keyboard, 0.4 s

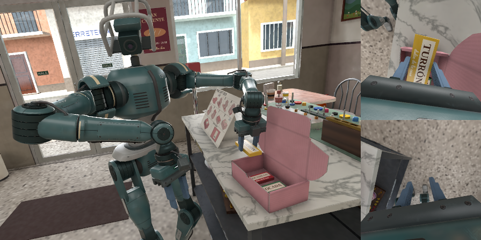R -47 403 511, 14 98 -11, -71 2 -71, 41. L 232 391 779, -4 98 21, 98 0 21, 51. Base. Camera 530, -3 30 95, 99 11 0

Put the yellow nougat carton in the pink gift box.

L> d25 f28 s78 q4 x2
